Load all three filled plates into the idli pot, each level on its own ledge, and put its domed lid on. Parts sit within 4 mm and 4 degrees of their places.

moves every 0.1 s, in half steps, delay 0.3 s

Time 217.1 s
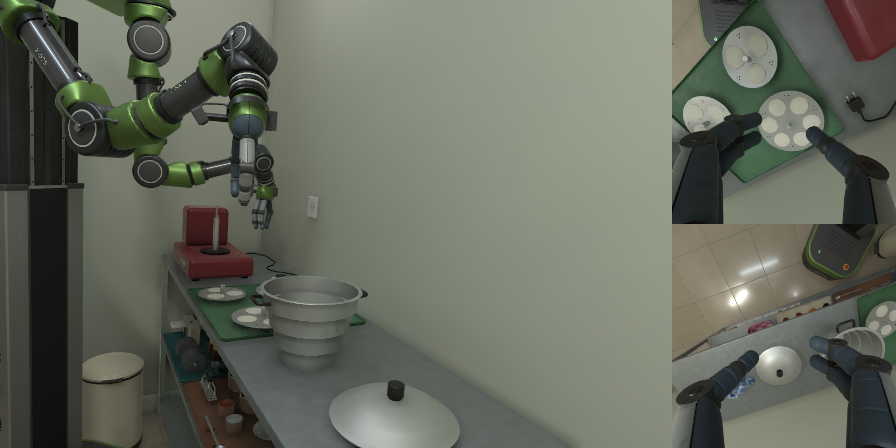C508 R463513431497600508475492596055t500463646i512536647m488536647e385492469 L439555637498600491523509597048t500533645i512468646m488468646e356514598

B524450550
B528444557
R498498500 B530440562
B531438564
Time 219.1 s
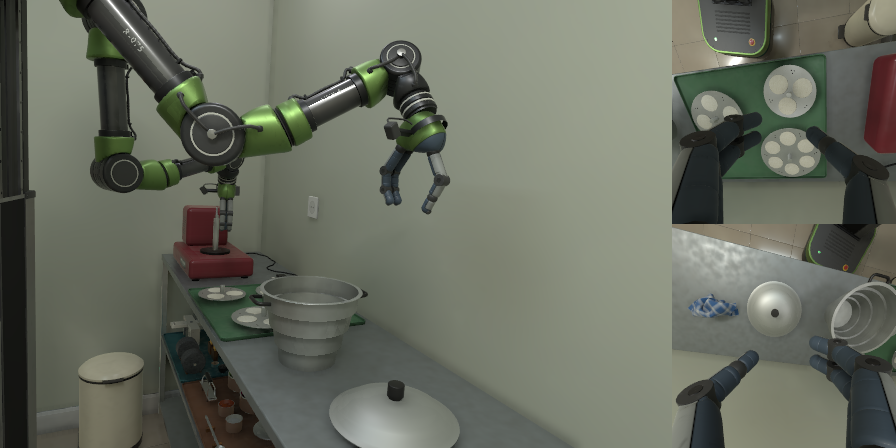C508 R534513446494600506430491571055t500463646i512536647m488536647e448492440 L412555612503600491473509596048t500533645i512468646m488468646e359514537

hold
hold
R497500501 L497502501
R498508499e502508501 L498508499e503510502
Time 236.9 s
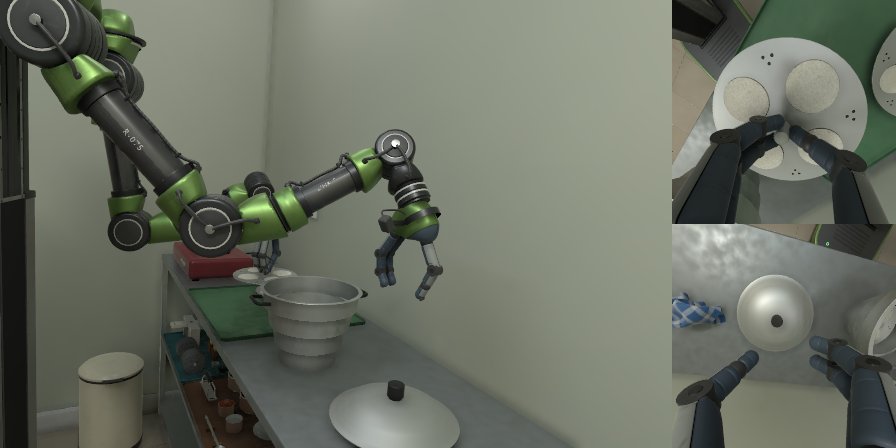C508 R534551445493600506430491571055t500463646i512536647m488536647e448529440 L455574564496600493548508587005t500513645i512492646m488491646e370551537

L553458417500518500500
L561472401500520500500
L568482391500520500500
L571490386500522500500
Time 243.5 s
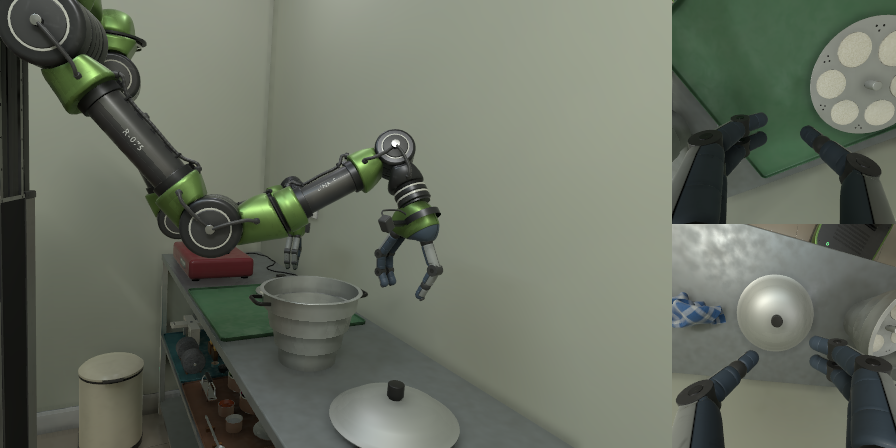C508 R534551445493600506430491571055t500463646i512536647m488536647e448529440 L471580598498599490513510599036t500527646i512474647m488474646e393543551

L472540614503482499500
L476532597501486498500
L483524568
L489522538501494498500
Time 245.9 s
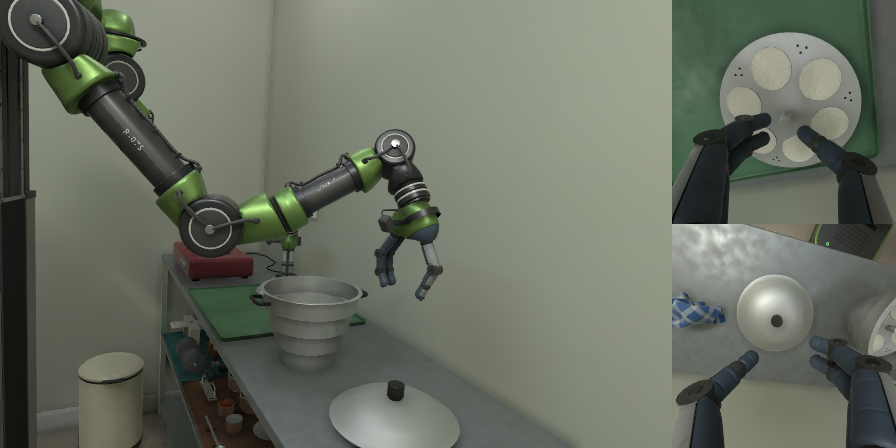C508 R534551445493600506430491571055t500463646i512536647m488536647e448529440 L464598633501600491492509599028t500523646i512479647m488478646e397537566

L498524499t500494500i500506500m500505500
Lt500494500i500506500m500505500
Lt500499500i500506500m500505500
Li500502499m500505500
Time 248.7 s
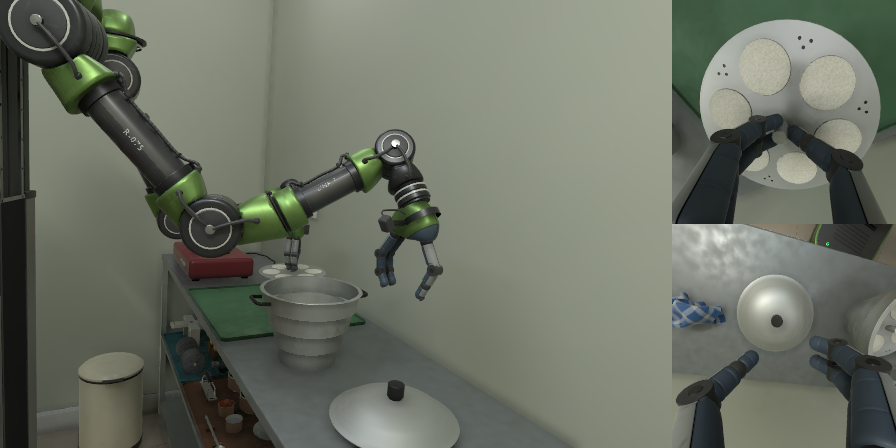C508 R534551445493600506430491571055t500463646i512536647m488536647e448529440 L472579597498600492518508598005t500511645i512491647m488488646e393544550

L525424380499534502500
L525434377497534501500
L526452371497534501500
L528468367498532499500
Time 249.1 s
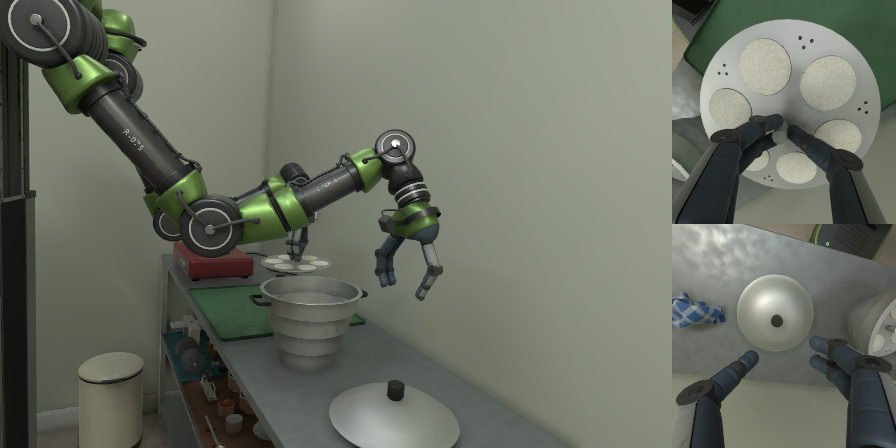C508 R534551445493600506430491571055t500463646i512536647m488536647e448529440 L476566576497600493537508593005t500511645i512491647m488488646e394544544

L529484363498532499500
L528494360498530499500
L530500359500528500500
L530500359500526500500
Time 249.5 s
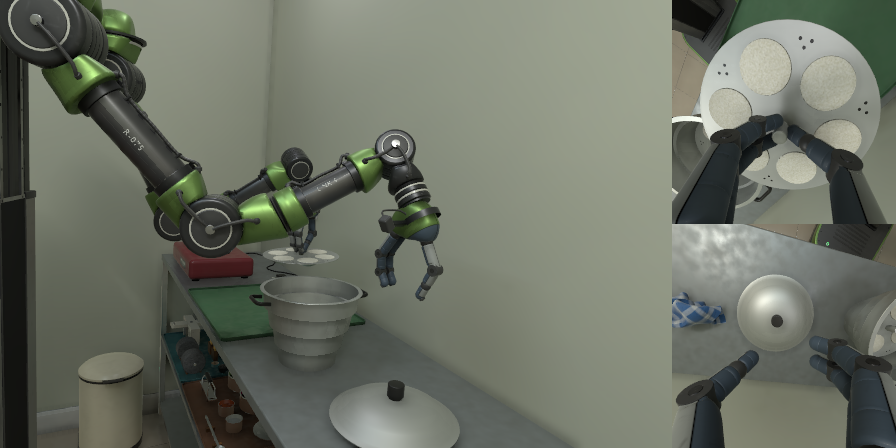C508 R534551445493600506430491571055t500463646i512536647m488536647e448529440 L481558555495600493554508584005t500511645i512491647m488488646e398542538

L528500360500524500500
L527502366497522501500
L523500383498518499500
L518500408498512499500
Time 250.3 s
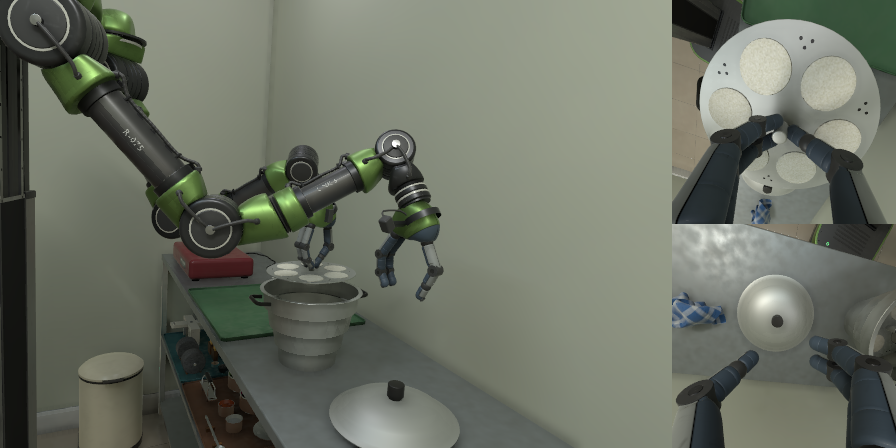C508 R534551445493600506430491571055t500463646i512536647m488536647e448529440 L491558510493600495575508565005t500511645i512491647m488488646e405538522

hold
hold
hold
hold
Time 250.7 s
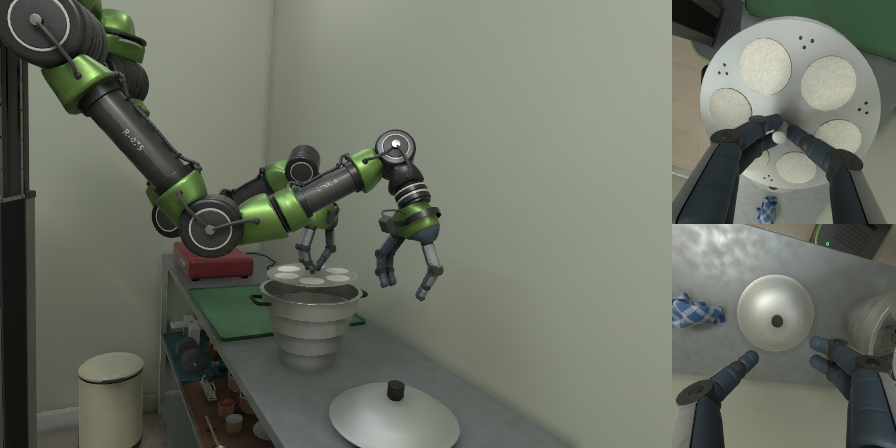C508 R534551445493600506430491571055t500463646i512536647m488536647e448529440 L491558506493600495577509564005t500511645i512491647m488488646e406537520

L495498504
hold
hold
hold
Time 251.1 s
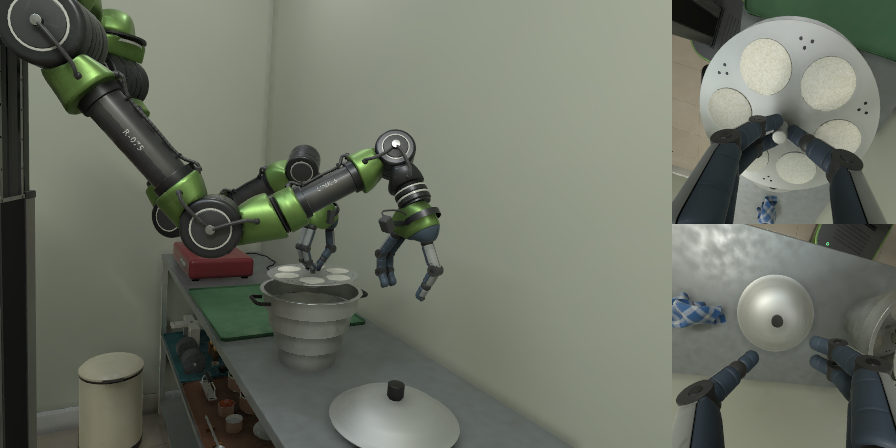C508 R534551445493600506430491571055t500463646i512536647m488536647e448529440 L491558506493600495577509564005t500511645i512491647m488489646e406537520

hold
R497512501 L499512504
R497530501 L499530504501500503500
R497562501 L499558504
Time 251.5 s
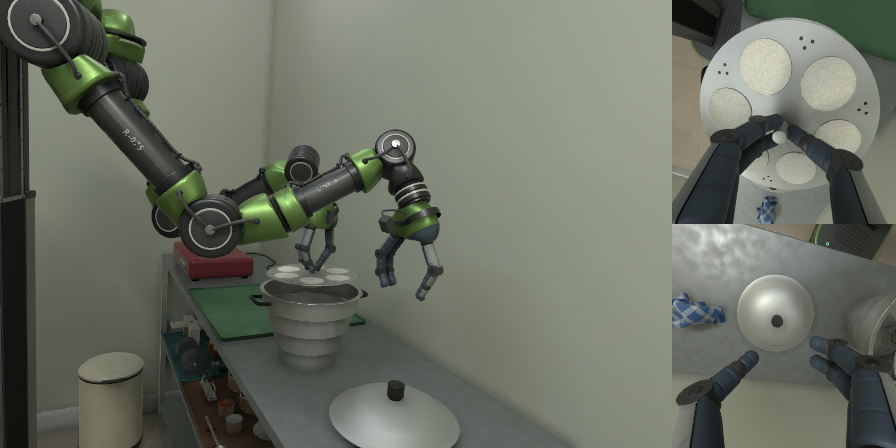C508 R534551445493600506430491571055t500463646i512536647m488536647e448529440 L491558507493600495577509564005t500511645i512491647m488489646e406537521

R499586502 L499574502
R499608502 L497576501
R499616502 L497566501
R499618502 L497546501
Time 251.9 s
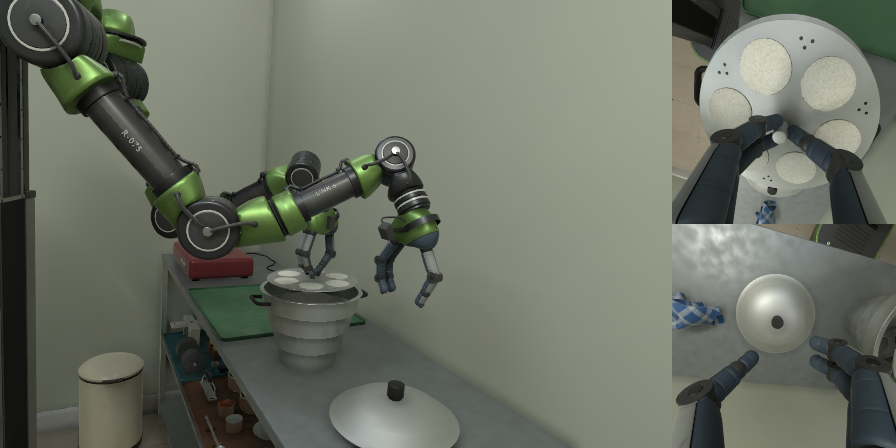C508 R535555445493600506430491571055t500463646i512536647m488536647e446530439 L491563507492600495576509564005t500511645i512491647m488489646e405538521

R499610502 L497532501
R499588502 L496518502
R499562502
R499532502499500497500
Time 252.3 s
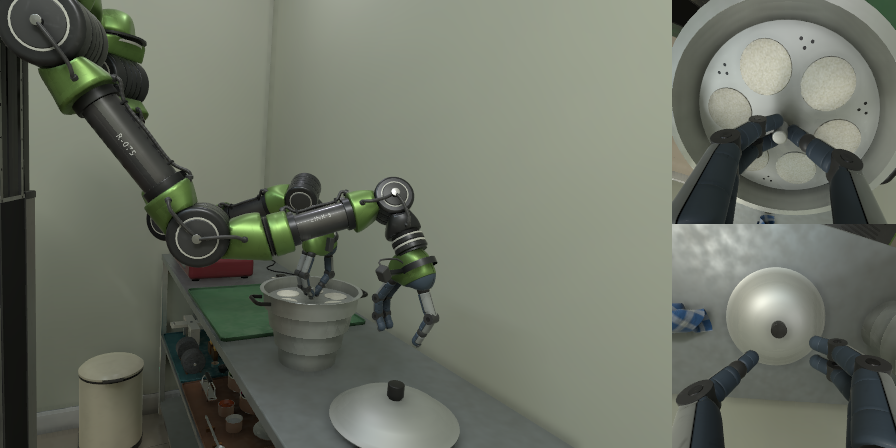C508 R535574445493600506430491571055t500463646i512536647m488536647e442533439 L492575507492600495576510564005t500511645i512491647m488489646e402539522

R497514501
hold
hold
hold
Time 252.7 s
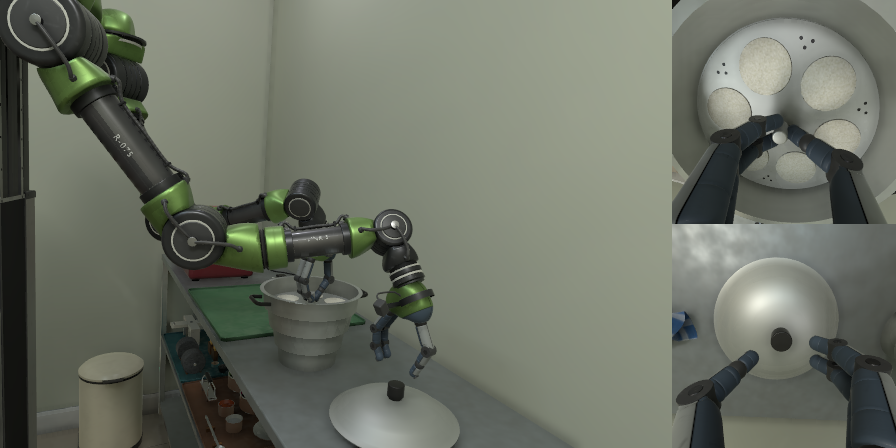C508 R535587445493600506430491571055t500463646i512536647m488536647e441534438 L492577507492600495576509564004t500511645i512491647m488489646e401540522

hold
hold
R499496502
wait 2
R498508503t500505500i500495500m500495500 L497500501500498500500t500495498i500504498m500504498
R499520502 L497500501500496500500t500501500i500501500m500501500
R499540502t500505500i500495500m500495500 L497500501500494500500t500502500i500499500m500499500
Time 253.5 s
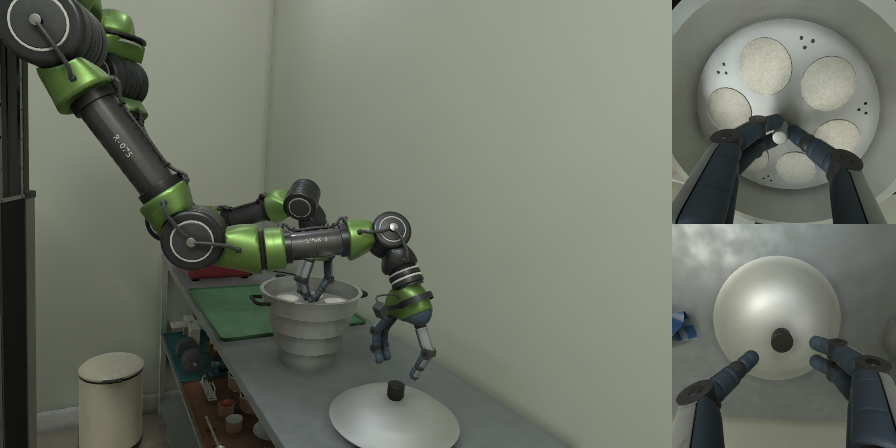C508 R535588445494600506430492571055t500463646i512536647m488536647e441534438 L491577507492600495576510564004t500511645i512491647m488489646e401540522

R499552502t500505500i500495500m500495500 L497500501500494500500t500502500i500497500m500497500
R497552501t500505500i500495500m500495500 L499500502500494500500t500503500i500496500m500496500
R497540501t500506500i500495500m500495500 L499498502500494500500t500508500i500489500m500491500
R497522501t500506500i500495500m500495500 L499484502t500516500i500480499m500484500
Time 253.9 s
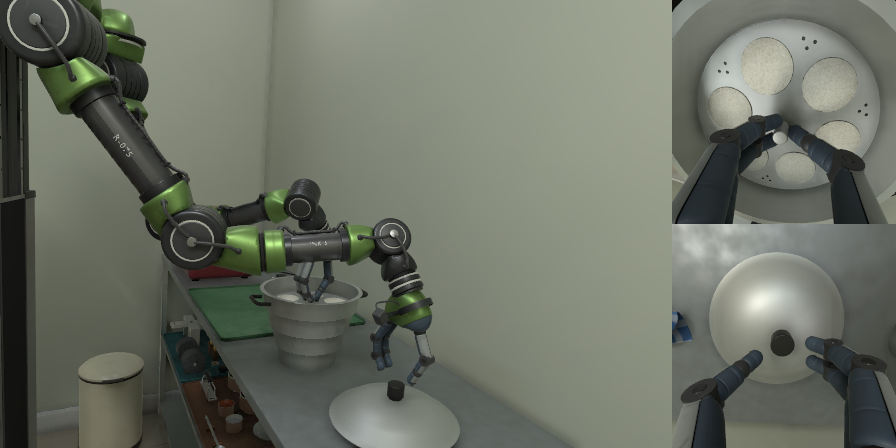C508 R535592445494600506430491571046t500468646i512531647m488531647e441534439 L491577507492600495575510565008t500513645i512490647m488488646e402540522

Rt500506500i500495500m500495500 L496470502t500522500i500476499m500478500
Rt500506500i500495500m500495500 L490454508500498500500t500523500i500477500m500477501
Rt500503500i500495500m500495500 L482444519500496500500t500515500m500485500
Rt500499500i500495500m500495500 L463444545500494500500
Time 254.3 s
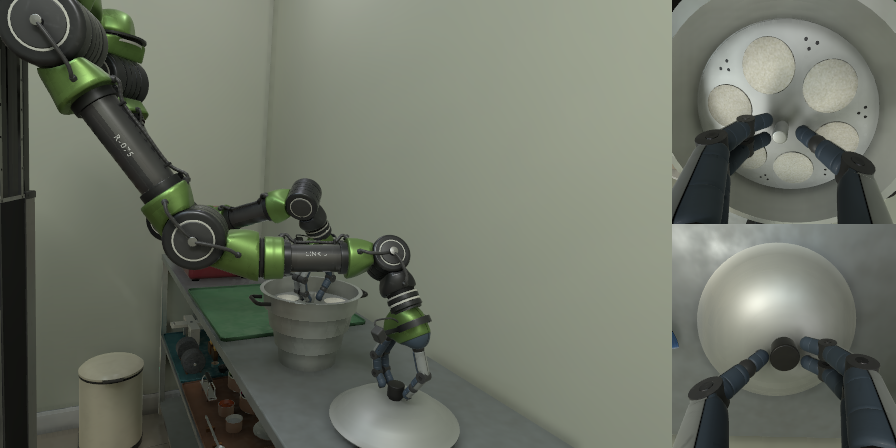C508 R535599445494600506430491571032t500475646i512525647m488525647e441534439 L492576507492600495573510568033t500525646i512475647m488476646e402539522

Rt500504498i500498499m500498499 L442448569499490497500
Rt500512496i500494498m500494498 L421460594499486497500i500499500
Rt500518493i500490496m500491496 L412468607500482500500
Rt500517494i500488496m500489496 L406476612500480500500
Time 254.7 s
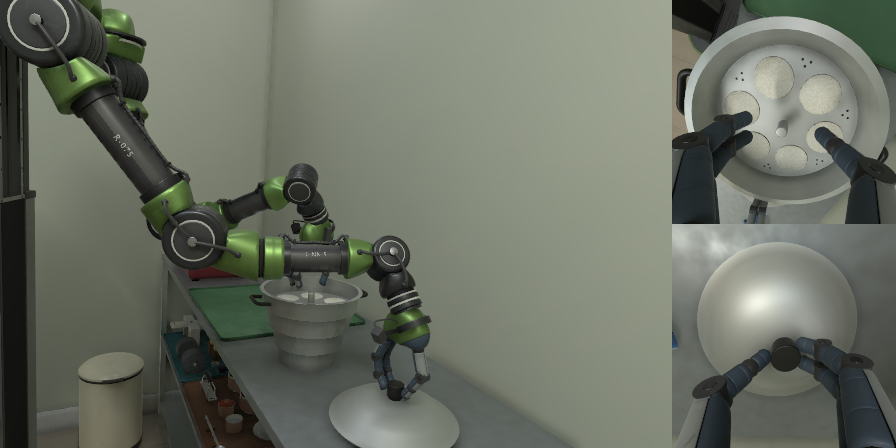C508 R535599445494600506430491571027t500477646i512521647m488521647e441534439 L488568511492600494571509569069t500543646i512457647m488458646e402540523

Rm500488496 L404480614500480500500
L404482614500480500500
L404482614500480500500
L407484611502482501500
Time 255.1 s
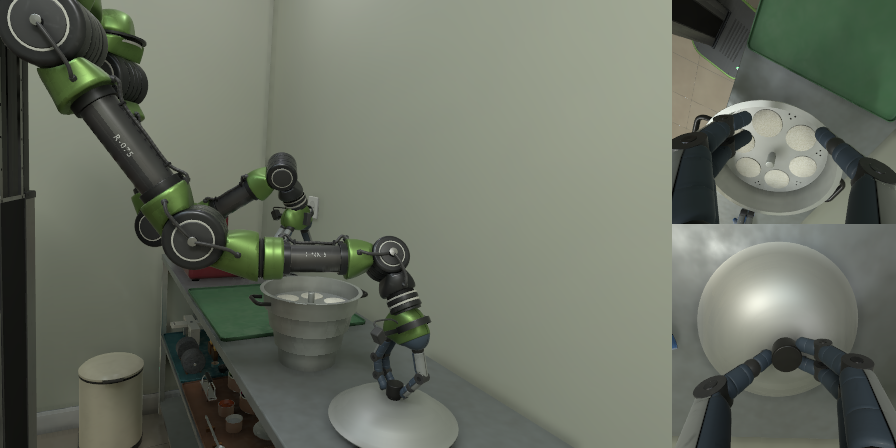C508 R535599445494600506430491571023t500480645i512521646m488521646e441534439 L474562529494600493564509576070t500544646i512457647m488457646e392545529

L411486604502484501500
L426488585502490501500
L446490563500494500500
L468494537
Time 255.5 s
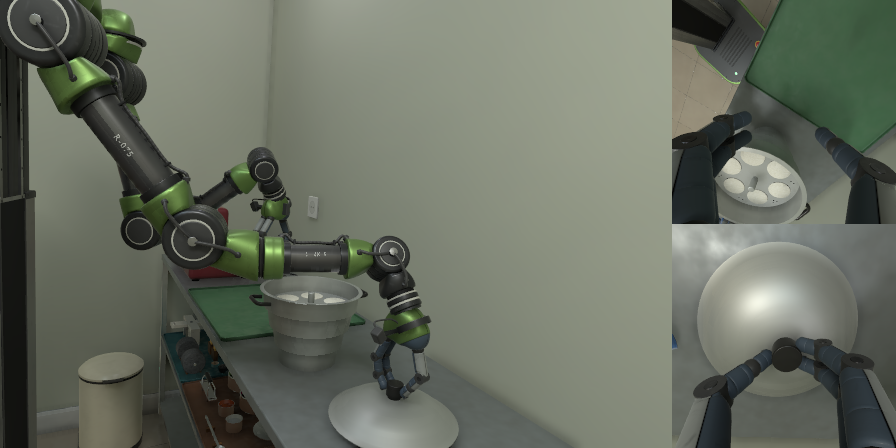C508 R535599445494600506430491571023t500480645i512521646m488521646e441534439 L459560548496600492555509583070t500544646i512457647m488457646e380549535

L484496516502498501500
hold
hold
hold
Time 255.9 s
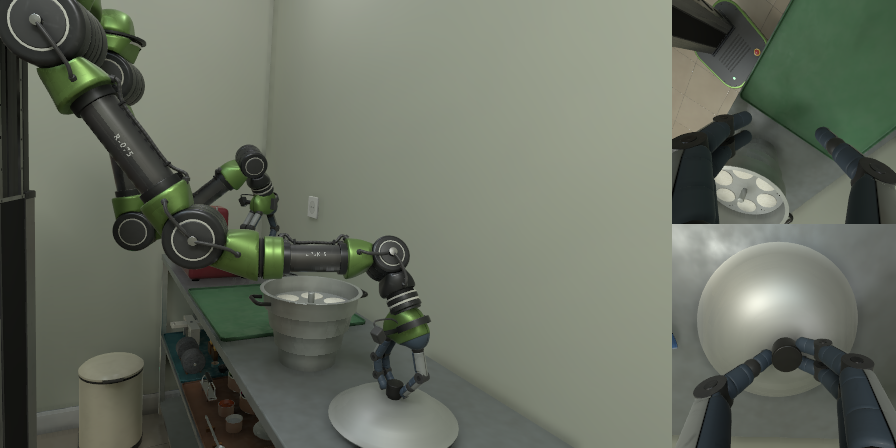C508 R535599445494600506430492571023t500480645i512521646m488521646e441534439 L450558558496600492552509585070t500544646i512457647m488457646e373550537

hold
R497486501
R497472501
R498446499
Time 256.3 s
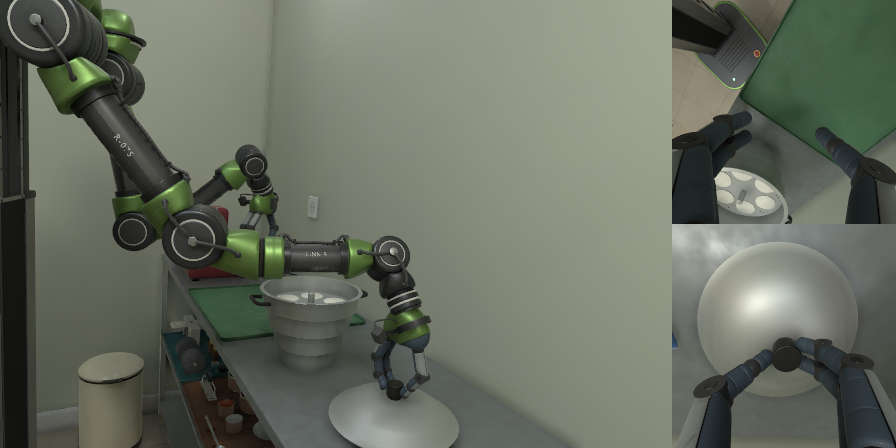C508 R535599445494600506430491571023t500480645i512521646m488521646e441534439 L450558558495600493551509585070t500544646i512457647m488457646e373550537

R498420499500498500500
R499390497500496500500
R498372499502492501500
R497366501502490501500
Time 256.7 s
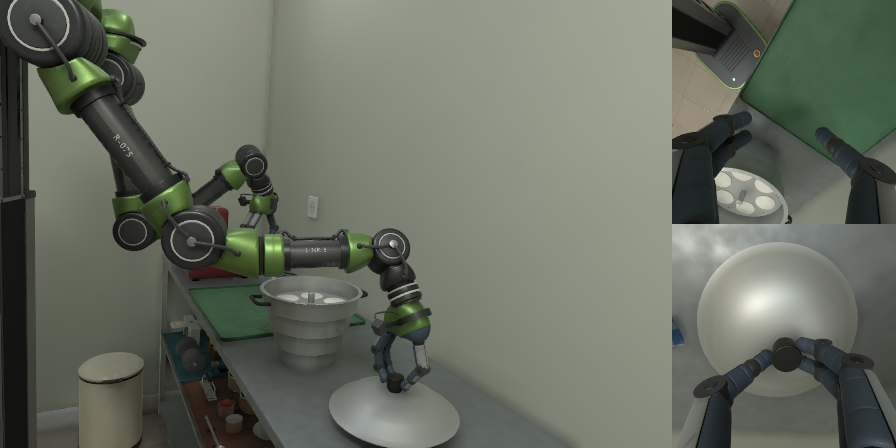C508 R535594445494600506430492571023t500480645i512521646m488521646e441534439 L450558558495600493551509585070t500544646i512457647m488457646e373550537

R495368504502490501500
R489382512500490500500
R483396522500492500500
R473414533500492500500
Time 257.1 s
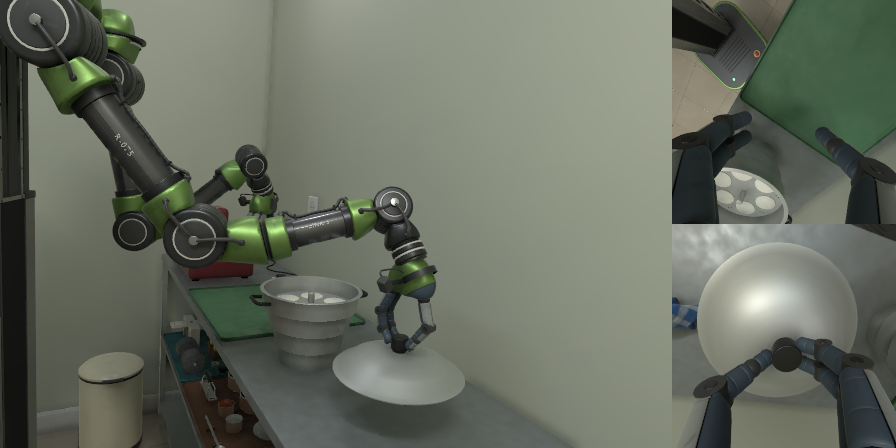C508 R536573445494600506427491568023t500480645i512521646m488521646e442534438 L450558558495600493551509585070t500544646i512457647m488457646e373550537

R466428544499494502500
R454446558499494502500
R447458568499494502500t500514495i500487495
R449474565
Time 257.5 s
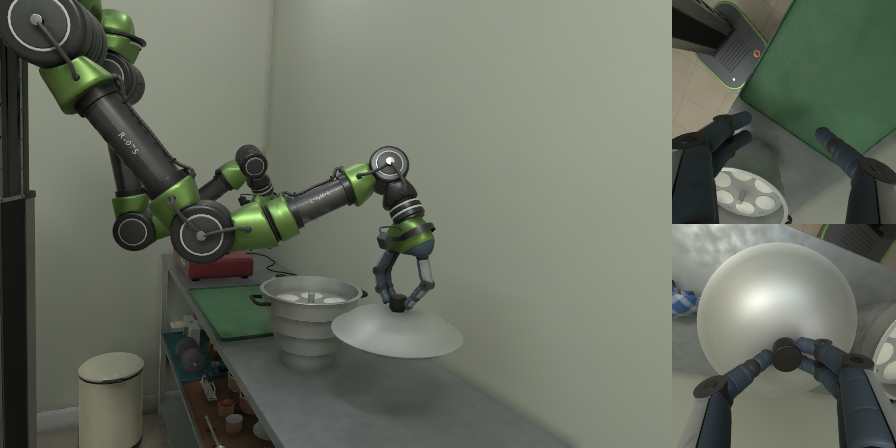C508 R533557449494600506424491564023t500480645i512521646m488521646e444532440 L450558558495600493551509585070t500544646i512457647m488457646e373550537

R460484553502496501500
R473492533
hold
R495498504500500500500
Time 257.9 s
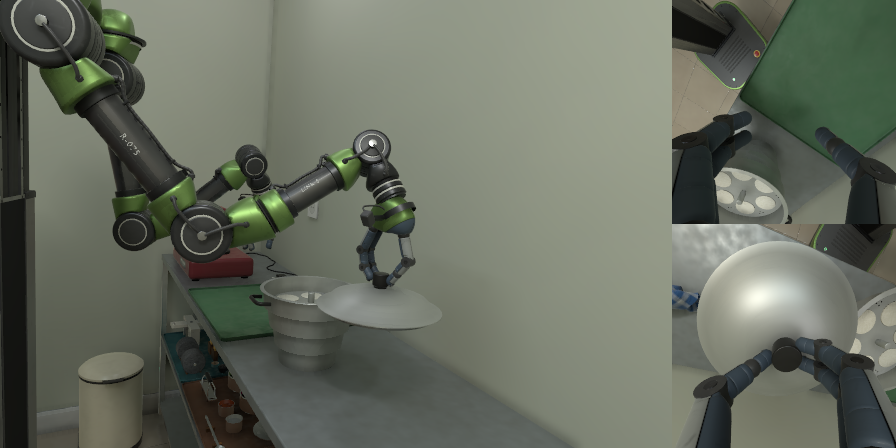C508 R525550459493600505422492562023t500480645i512521646m488521646e442533445 L450558558495600493551509585070t500544646i512457647m488457646e373550537

R498498499
hold
hold
hold
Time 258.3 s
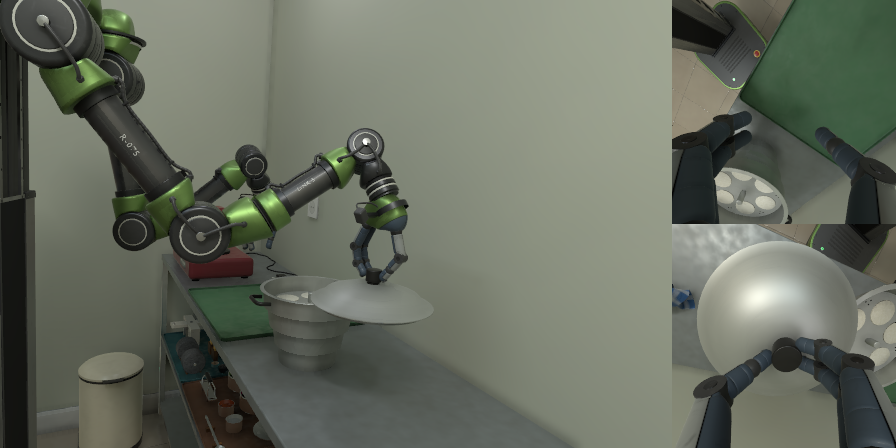C508 R523550462493600506421491561023t500480645i512521646m488521646e440533446 L450558558495600493551509585070t500544646i512457647m488457646e373550537

hold
R497498498
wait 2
R488498514500498500500
R474498531500494500500
R454498561500488500500
R436496585500480500500
R423496605500472500500
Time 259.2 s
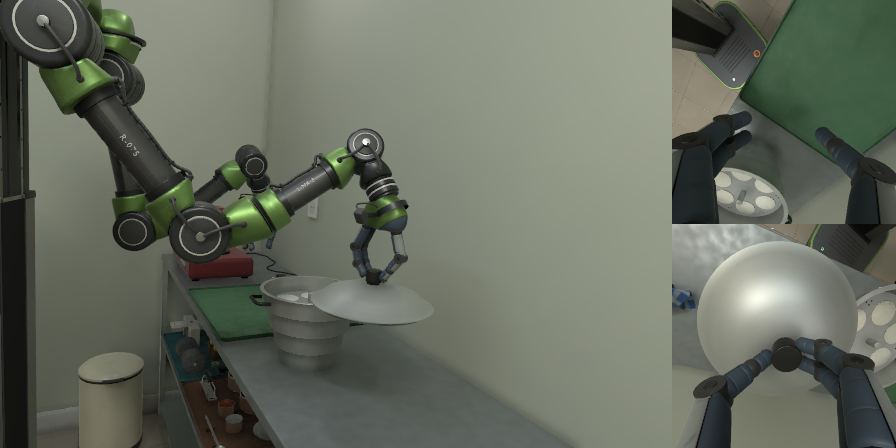C508 R523550462493600506421491561023t500480645i512521646m488521646e440534446 L450558558495600493551509585070t500544646i512457647m488457646e373550537

R416498612500468500500
R413498615500464500500
R414498614502464501500
R417500610502468501500
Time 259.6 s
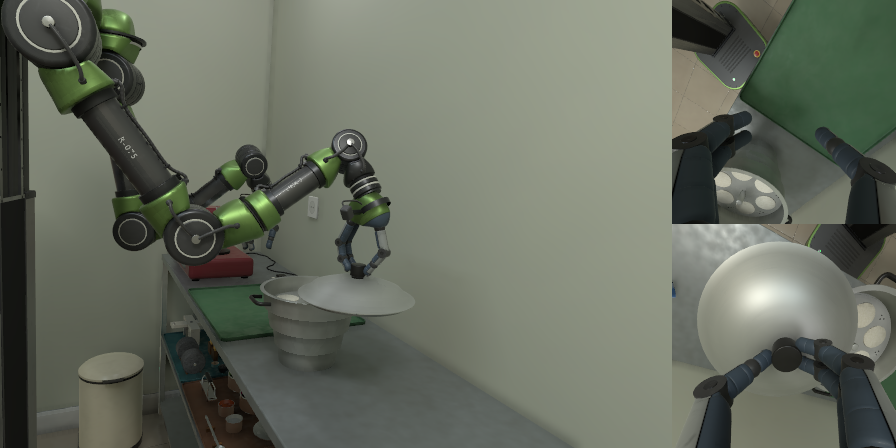C508 R514550475493600505416491553023t500480645i512521646m488521646e435536451 L450558558495600493551509585070t500544646i512457647m488457646e373550537

R423502600502472501500
R439508580500480500500
R457516553500486500500
R477524528502492501500
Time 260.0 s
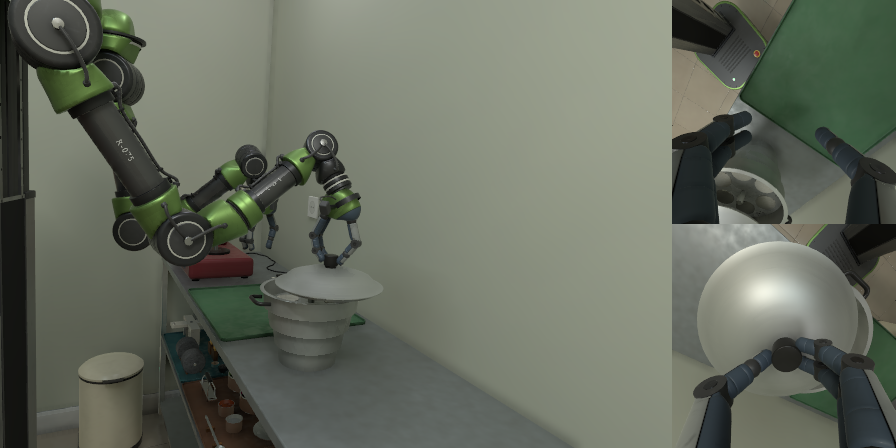C508 R500550494492600503407491535023t500480645i512521646m488521646e427538457 L450558559495600493551509585070t500544646i512457647m488457646e373550537

R489528509
R497528501
R499526497
R499518497
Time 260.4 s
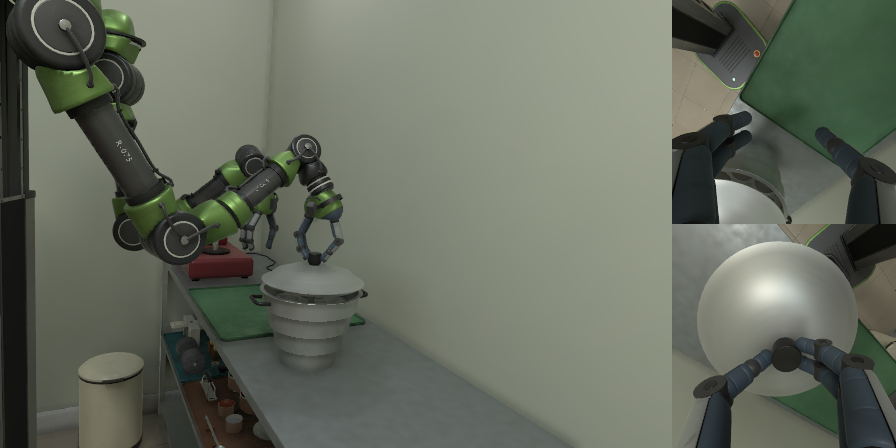C508 R492553506491600502404491525023t500480645i512521646m488521646e423539460 L450558559495600493551509585070t500544646i512457647m488457646e373550537

hold
hold
hold
R498502499500502500500t500511497i500490497m500490497
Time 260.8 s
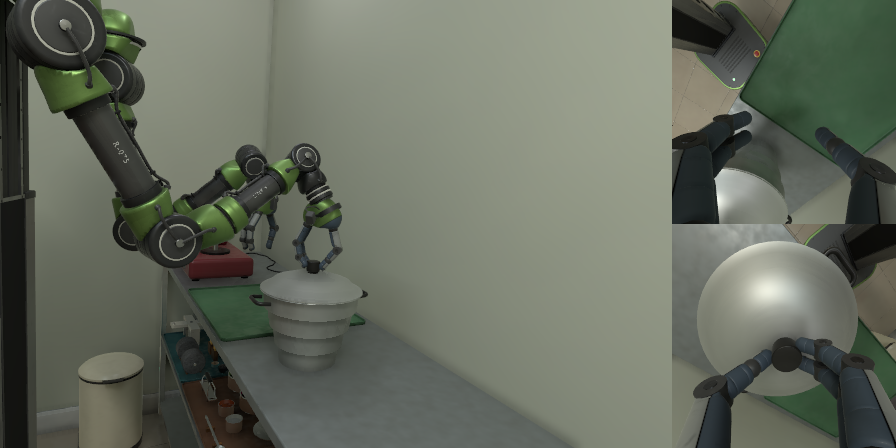C508 R491558506491600503404491525023t500480645i512521646m488521646e422540459 L450558558495600493551509585070t500544646i512457647m488457646e373550537

R498502499500504500500t500504499i500497499m500497499
R498502499500506500500t500499500i500501500m500501500
R497502498500506500500t500498500i500502500m500502500
R497502498500506500500t500497500i500503500m500503500
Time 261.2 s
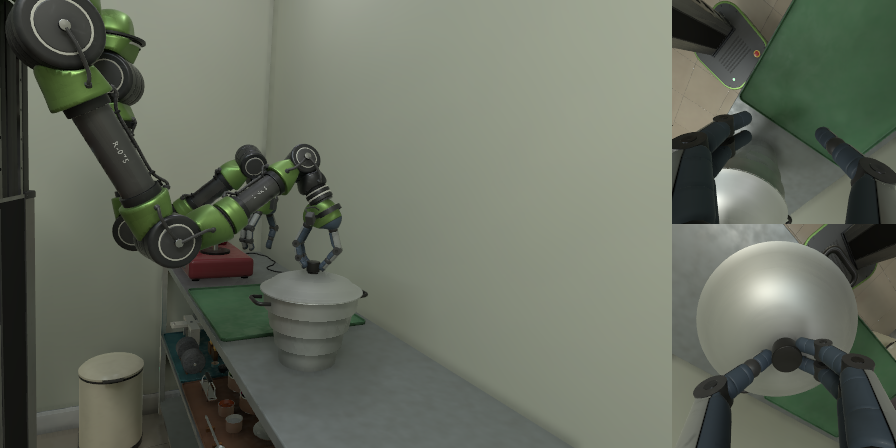C508 R491558506491600503404491525024t500480645i512521646m488521646e422540459 L450558559495600493551509585070t500544646i512457647m488457646e373550537

R497498498500506500500t500496500i500504500m500504500
R498486499t500486500i500512500m500512500
R499472497t500480500i500519500m500519500
R501456491t500483500i500515500
